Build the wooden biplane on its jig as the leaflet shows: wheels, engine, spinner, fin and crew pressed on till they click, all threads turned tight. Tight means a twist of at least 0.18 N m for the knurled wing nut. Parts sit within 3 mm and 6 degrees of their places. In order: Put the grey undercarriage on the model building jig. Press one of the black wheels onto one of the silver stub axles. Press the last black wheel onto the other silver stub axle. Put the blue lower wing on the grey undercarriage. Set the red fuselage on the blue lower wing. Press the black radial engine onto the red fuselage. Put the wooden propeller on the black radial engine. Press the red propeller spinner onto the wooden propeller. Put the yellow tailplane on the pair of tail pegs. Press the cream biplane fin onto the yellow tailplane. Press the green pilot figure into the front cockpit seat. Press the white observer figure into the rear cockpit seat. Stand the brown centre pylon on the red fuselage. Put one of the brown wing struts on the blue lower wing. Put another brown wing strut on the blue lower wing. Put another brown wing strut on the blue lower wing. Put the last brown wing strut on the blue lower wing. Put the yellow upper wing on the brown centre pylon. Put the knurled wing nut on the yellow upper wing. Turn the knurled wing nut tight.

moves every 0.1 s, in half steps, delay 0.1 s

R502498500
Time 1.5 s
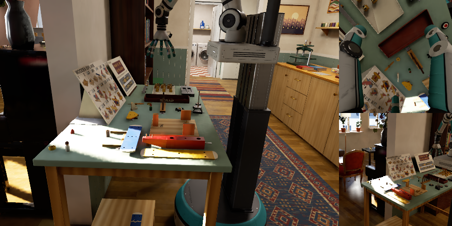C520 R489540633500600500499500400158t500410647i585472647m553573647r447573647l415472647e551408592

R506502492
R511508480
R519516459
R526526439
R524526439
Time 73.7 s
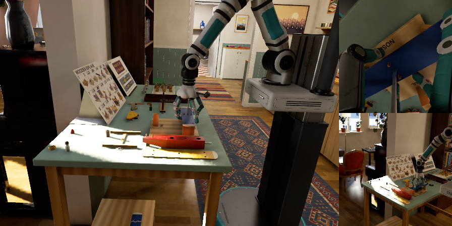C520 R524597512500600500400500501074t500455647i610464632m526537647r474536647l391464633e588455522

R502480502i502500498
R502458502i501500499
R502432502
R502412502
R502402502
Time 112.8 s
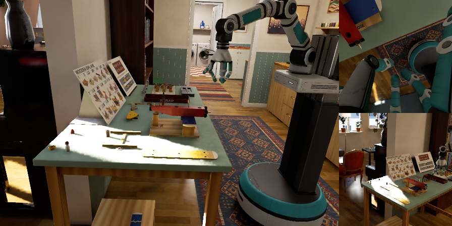C520 R564558539500600500598500522023t500480647i613463629m511515647r488516646l388464630e651470585

B537530501
B542532501
B546535500
B548538500
B550539500
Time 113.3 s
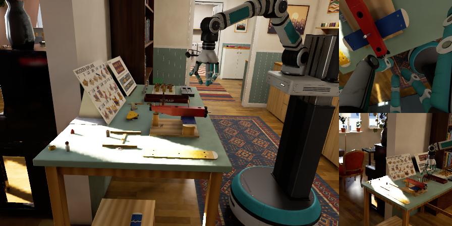C520 R543558522500600500598500522023t500480647i613463629m511515647r488516646l388464630e630470568

B552540501
B553541501
B552540500
B550539500
B548538500
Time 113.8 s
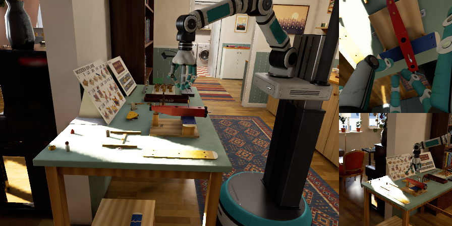C520 R514559500500600500598500522023t500480647i613463629m511515647r488516646l388464630e602470547

B546536500
B542533501
B538529501
B533525500
B527521500
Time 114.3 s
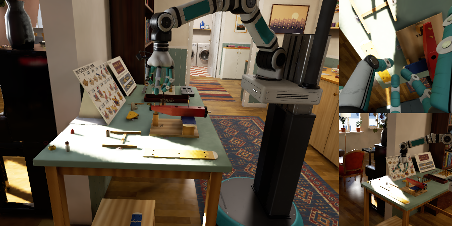C520 R490559481500600500597500522023t500480647i613463629m511515647r488516646l388464630e578469528

B521517500
B515512500
B509507500
hold
hold
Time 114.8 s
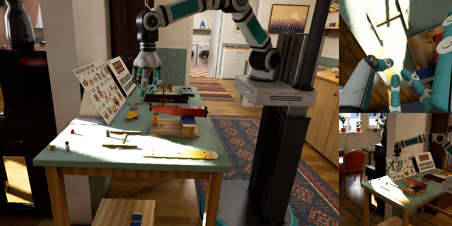C520 R479559473500600500597500522023t500480647i613463629m511515647r488516646l388464630e567469520

hold
hold
hold
hold
hold
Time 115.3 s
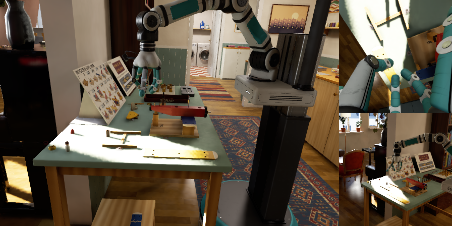C520 R479559473500600500597500522023t500480647i613463629m511515647r488516646l388464630e567470520

R500498514500510500500
R497498528500524500500
R493498548500544500500
R490496564500562500500
R488498574500572500500
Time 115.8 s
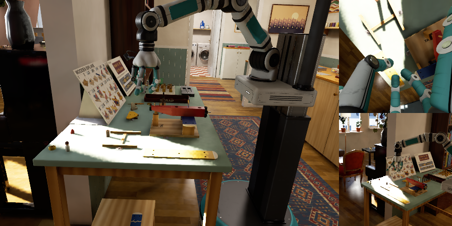C520 R478559479500600500600500504023t500480647i613463629m511515647r488516646l388464630e567469522

R486498578500576500500
R486498580500578500500
R486498580500578500500
R486498580500578500500
R486498580500578500500
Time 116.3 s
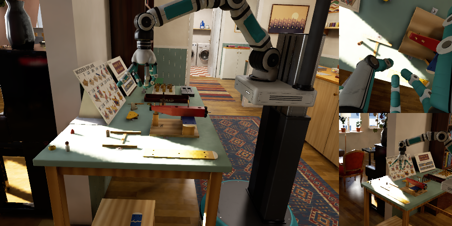C520 R474559500500600500578500437023t500480647i613463629m511515647r488516646l388464630e566466531

R486498580500578500500
R486498580502578500500
R486498580502576500500
R486498580500576500500
R486498580500578500500
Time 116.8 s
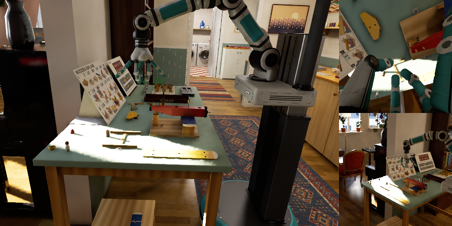C520 R469559521500600500515500401023t500480647i613463629m511515647r488516646l388464630e565465539

R486498580500578500500
R486498580500578500500
R486498580500578500500
R486500580502578500500
R486502578502576500500
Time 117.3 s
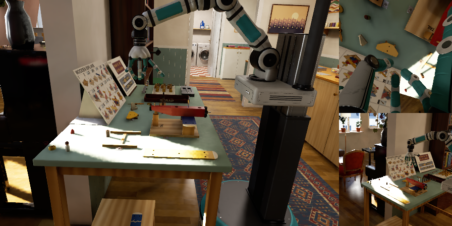C520 R464559543500600499444499417023t500480647i613463629m511515647r488516646l388464630e562467547

R488510578500576500500
R488518580500578500500
R486530580500578500500
R484540580500578500500
R486554580500578500500
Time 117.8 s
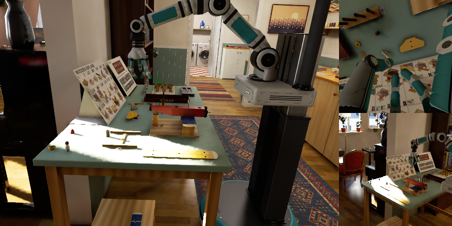C520 R460563564500600500403500477023t500480647i613463629m511515647r488516646l388464630e558472556

R486562578500578500500
R488570578502576502500
R488574578502576502500
R486576578500578500500
R486574576500576500500
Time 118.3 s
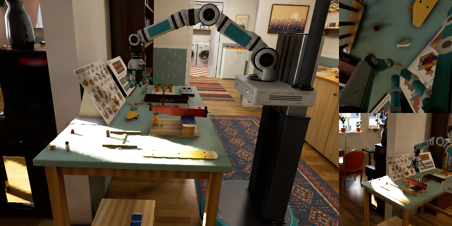C520 R456581586500600500412500548023t500480647i613463629m511515647r488516646l388464630e550484565

R490570566502566502500
R492560552502552502500
R495548532500532502500
R500538514500514502500
R502520502
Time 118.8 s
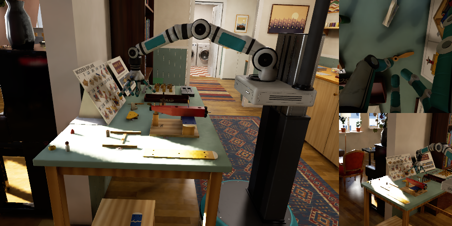C520 R452599602500600499450501587023t500480647i613463629m511515647r488516646l388464630e543501574

R502506500
hold
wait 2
R502498498
R502498496
hold
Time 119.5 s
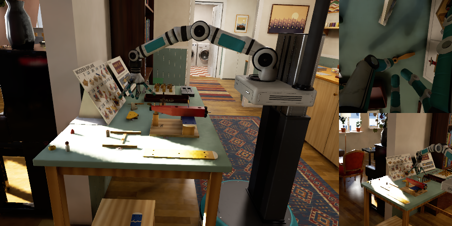C520 R452602602500600500452500588023t500480647i613463629m511515647r488516646l388464630e543502574

hold
hold
R506512502
R508526502500498498500
R508534502
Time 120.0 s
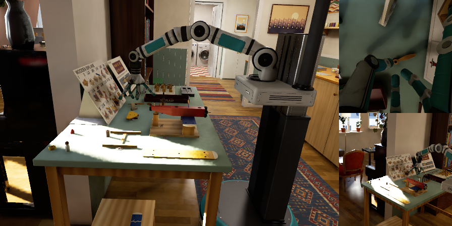C520 R453604602500600500451500587023t500480647i613463629m511515647r488516646l388464630e543502574

R504532502500498500500
R504528500
R502522500
R502512500
hold
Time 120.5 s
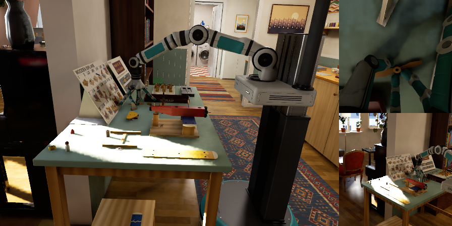C520 R453612602501600500450501587023t500480647i613463629m511515647r488516646l388464630e542507575

Rt500502500m499499500r501499500
hold
Rt500511495i498501502m495492496r505493496l501500500
Rt500520488i495502504m489485490r511485490l503501503
R504500498t500523485i493502506m487482487r513483488l506502505
R510498492t500513491i494502505m492487491r507491493l507502505
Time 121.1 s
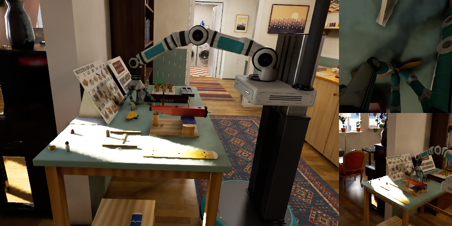C520 R453612602500600500450501587010t500488644i609464632m508512645r493510643l392465634e541507575

R518500483t500505497i494502505m493488492r504495497l506502505
R525502477t500507496i494502505m495492495r504496497l506502504
R529502473i494502504m496493496l506502504
R527502473t500507496i494502504l504501503
R523502477t500506496r504497497l503501502
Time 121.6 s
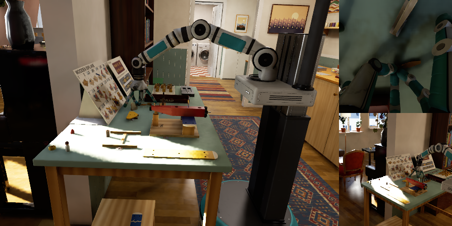C520 R458612597500600500450500587003t500492642i600467639m505509643r493507642l401468641e543500573

R516502488t500502498i502499499m499497498r502500499l498499499
Rt500494502i510497493m503503501r498505502l491497493
Rt500489504i513496489m506507503r496509504l489496492
R504502498500500500500t500488505m506507504r496509505
Rt500490504i507498494m505506503r497506503
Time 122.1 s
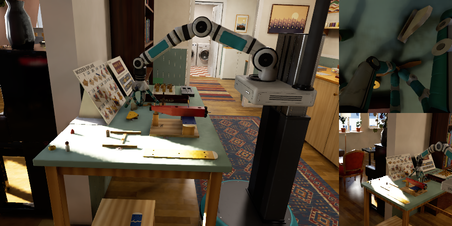C520 R460612595500600500450500587014t500484645i607465634m508512644r491512645l394466636e544497572

R502498500t500497501i505498495m505506504l495498495
R502490500i503499498m506506504l495499495
R502478500t500501500i504499496m502502501l496499496
R502460500i503499497m499499500
R502452500m498498499
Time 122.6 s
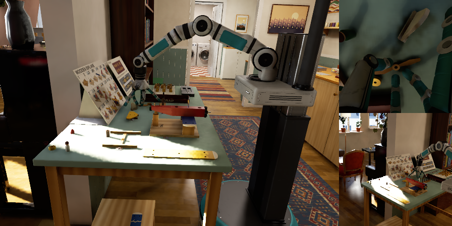C520 R460609595500600500450500587026t500479647i612464630m513518647r488516647l388464630e545496571

R502458500
R502470500
R500482500
hold
R502498500
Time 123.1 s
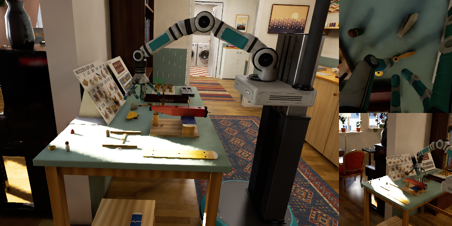C520 R460601595500600500450500587024t500480647i613463629m512516647r488516647l388464629e547491571

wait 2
Rt500490503m506508503r494508503
Rt500467507m519526507r481527507
Rt500446504m530541505r470541505
Rt500446497m531543498r469543498
Rt500463493m525534493r475534493
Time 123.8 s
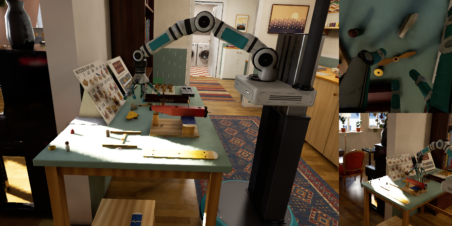C520 R460601595500600500450500587083t500448654i613463629m528539654r472539654l388464629e547491571

Rt500481494
Rt500492497r493509496
hold
hold
Rt500509500m499498499r501498499
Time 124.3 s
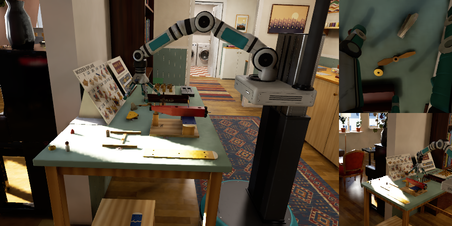C520 R460601595500600500450500587158t500409646i613463629m553572647r447572647l388464629e547491571

Rt500514501m497495500r503495500
Rt500512500m495493500r505493500
Rt500508500m494492500r506492500
Rt500506500m494492500r506492500
Rm494492500r506492500
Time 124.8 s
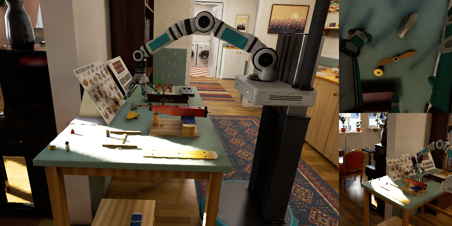C520 R460601595500600500450500587142t500424647i613463629m547565647r453565647l388464629e547491571

Rt500504500m494492500r506492500
Rt500505500m494492500r507491500
Rt500506500m494492500r507491500
Rt500507500m494492500r507491500
Rt500507500m493491500r507491500
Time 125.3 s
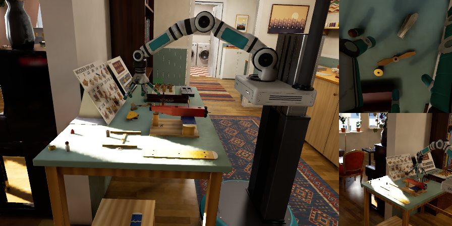C520 R460601595500600500450500587116t500432647i613463629m538552647r462552647l388464629e547491571

Rt500507500m493491500r507491500
Rt500507500m493491500r507491500
Rt500508500m493491500r507490498
Rt500508500m493491496r507490494
Rt500509499m493491491r507490490
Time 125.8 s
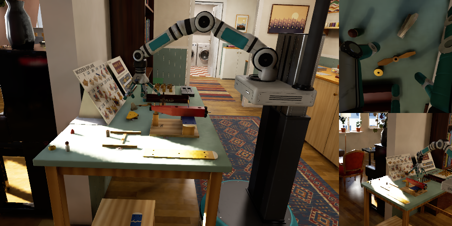C520 R460601595500600500450500587086t500443647i613463629m528539647r473538646l388464629e547491571

Rt500510499m493491488r506491488
Rt500511496m494491490r506492492
Rt500511492m494492494r506492496
Rt500511489m494491497r506492498
Rt500510490m496494499r503495499
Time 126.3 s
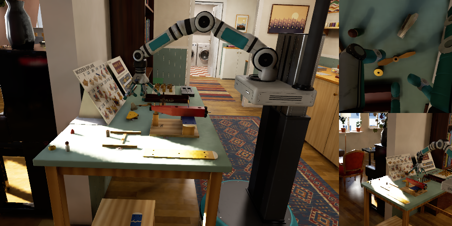C520 R460601595500600500450500587051t500460643i613463629m518525634r483524633l388464629e547491571

Rt500510494m497495500r503495500
Rt500509497m498496500r502497500
Rt500507499
Rt500505500
Rt500505500
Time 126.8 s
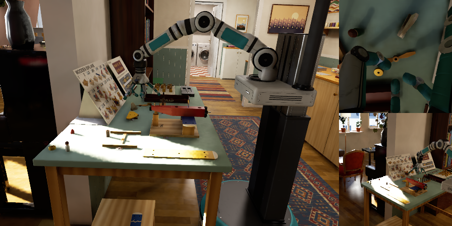C520 R460601595500600500450500587029t500475633i613463629m513517633r488517633l388464629e547491571

Rt500502499i499500501m498499499r501499499l500500501
Rt500501500i499500500m500501500r500501500l499500500
R500498500t500501500i499500500m500501500r500501500
R496502502i501500500r500500501
R492506502
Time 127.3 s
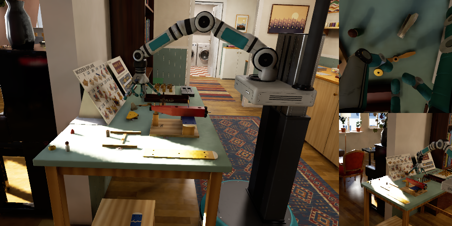C520 R460601595500600500450500587026t500479632i611464630m512517633r488517632l387463629e547491571

R496512500
R500516500
R502516500
R502512500
R502506500
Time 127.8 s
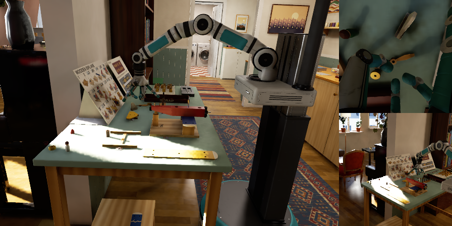C520 R459605595500600500450500587025t500480632i613463629m512517633r488516633l388464630e545494571

hold
hold
R504508500
R504522498
R504536498
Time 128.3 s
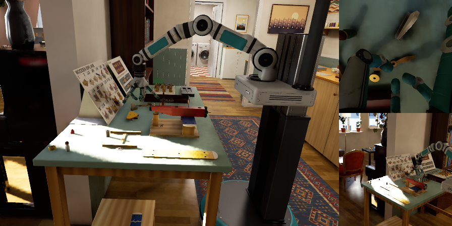C520 R459607595500600500450500587025t500480632i613463629m512517633r488516633l388464630e545495571

R504542498
R504536498m500499500
R502520500
R502508500
hold
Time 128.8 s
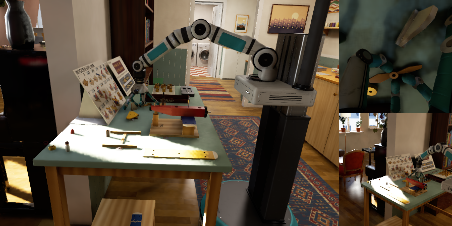C520 R459616594500600500450500587024t500480632i613463629m512516632r488516633l388464630e543500571

Rt500501500m499499500r501499500
Rt500505500m497496500r503496500
hold
Rt500504500m497497500r503496500
Rt500504500m497497500r503496500
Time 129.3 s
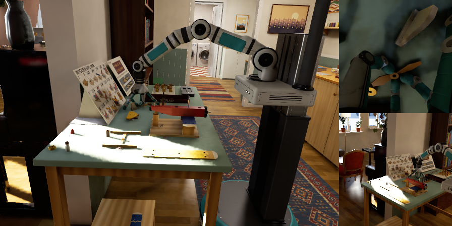C520 R459616594500600500450500587016t500484632i613463629m510513632r491513632l388464630e543500571

Rt500499500m497497500r500500501
Rt500499500m497496500r499501500
Rt500502499i499500501m500499499r501498499l499500499
Rt500507496i496501504m498498497r504495497l502500501
R504500500500502500500t500510493i494502505m497496495r506492494l505501504
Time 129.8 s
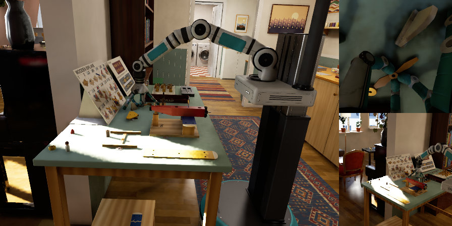C520 R459616594500600500450500587012t500485632i612463629m507510632r492512632l389464631e543500571

R502500500t500510493i494502505m496495495l506502505
Ri494502505r505491494l506502505
Ri494502505l506502505
R502496500r504490493
R502490500i494502505l506502504
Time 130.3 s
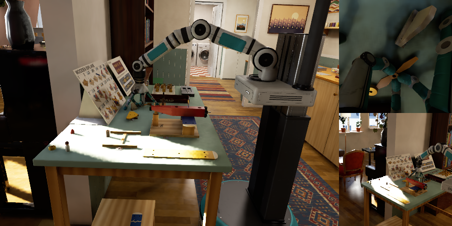C520 R459616594501600500451500587010t500486632i607465634m507509631r493512632l394466636e543500571

R502476500i494502505m497496497
R502464500i494502504
R502462500l505501503
R502470500l506502504
R502484500i496501502r503490493l506502504
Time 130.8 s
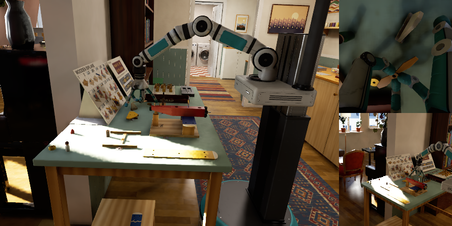C520 R459609594500600500451500587010t500486632i599468640m507509631r493512632l402468641e545496571

R502492502i495502503
Ri494502503l501500500
hold
R502496502i496501502r503490493l501500500
R504484510i497501502l502501501
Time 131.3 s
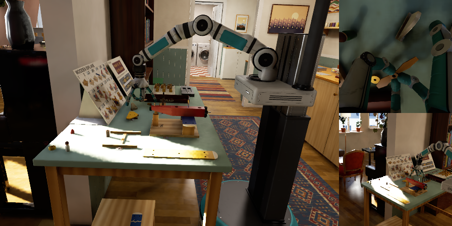C520 R459607594500600500451500587010t500486632i592470644m507509631r492511632l407470643e545495571

R505466524i497501501l503501501
R507440546
R510416564m498497498l503501501
R512402574
R512398576
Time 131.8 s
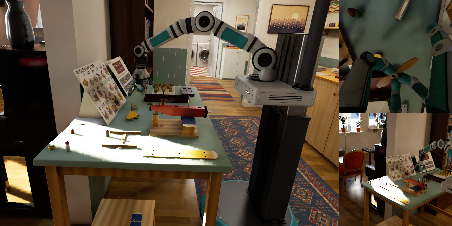C520 R460593606500600500451500587010t500486632i589471645m507509631r492511632l410471645e548490574

R512400574r503489492
R512408568
R509432552
R507456532
R504478514
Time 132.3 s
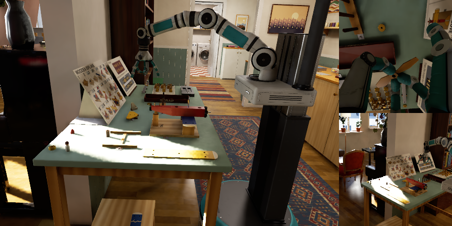C520 R463570623500600500451500587010t500486632i589471645m506509631r492511632l411471645e553486581

hold
hold
hold
B499501500
B498504500
B496509500
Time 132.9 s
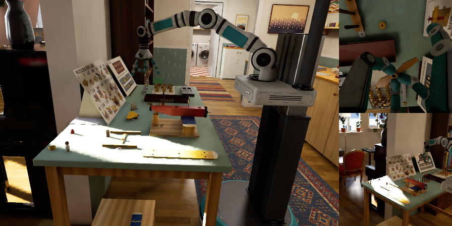C520 R463569624500600500451500587010t500486632i589471645m506509631r492511632l411471645e554487582

Rt500510492m499498499r503488491 B493513500
B490518500
B488522500
B486527500
B484530500
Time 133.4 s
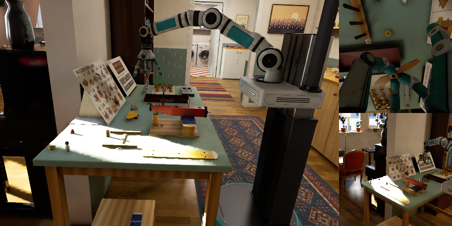C520 R468568615500600500451500587010t500486632i589471645m506509631r491511632l411471645e558486574

B482534500
R502498498 B480538500
B478542500
B476545500
B475548501
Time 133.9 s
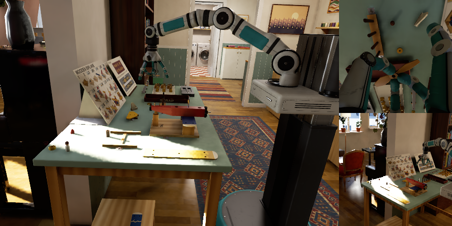C520 R478569594500600500451500587010t500486632i589471645m506509631r491511632l411471645e568487554

B474550501
Rm499499500r505488490 B473552500
B471555500
B470557500
Rt500507494m502501502r504490492 B469558500
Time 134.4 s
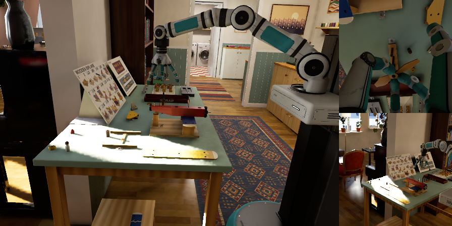C520 R493569565500600500451500587011t500486632i589471645m506510632r491511632l411471645e582487526

B469558500
B469559500
Rt500506496m501501501r504492494 B469560500
Rt500505497m501501500r504494495 B468560500
Rt500504497m498497496r504495496 B468560500
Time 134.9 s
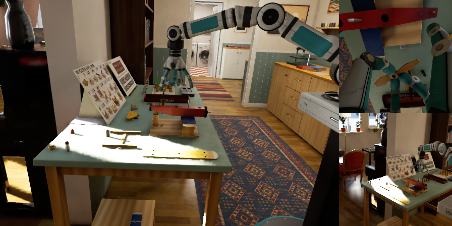C520 R510569533500600500451500587012t500486632i589471645m508511633r491511632l411471645e599487494

B469559500
Rm500499499r502494496 B470558501
Rt500505497r502493495 B470556501
Rt500506495m499499499r503492494 B471554500
Rm498497498r503491493 B473552500
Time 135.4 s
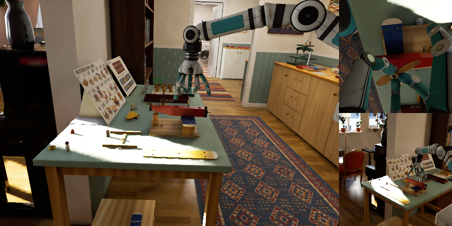C520 R526569500500600500451500587011t500486632i589471645m508510632r492511632l411471645e616487461

Rt499507495 B474550500
B475548500
B476545500
B478541500
Rr504490493 B480537500
